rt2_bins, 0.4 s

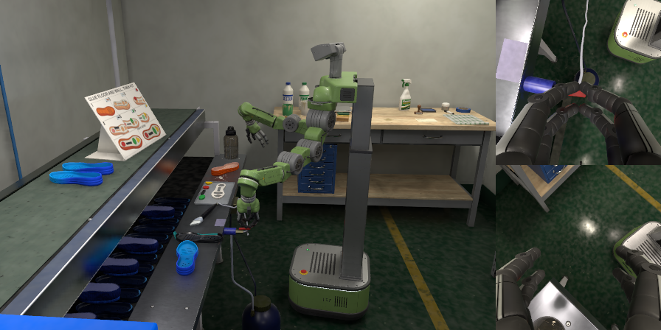R 510 -359 91, -26 -34 -90, -80 60 0, 106, tips 18 -61 147, 18 61 147, -18 60 147, -18 -60 147. L 347 644 25, 12 -36 -93, -95 -32 0, 0, tips 19 8 147, 18 -6 147, -18 -6 147, -18 9 147. Base. Camera -48 2258 869, 22 -92 -33, -97 -23 -1

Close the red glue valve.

0 128 128 128 128 128 128 41 128 128 128 128 128 128 128 128 128 128 128 128 130 119 113 128 128 141 254 128 126 127 128 132 126 128 133 126 128 125 127 128 128 128
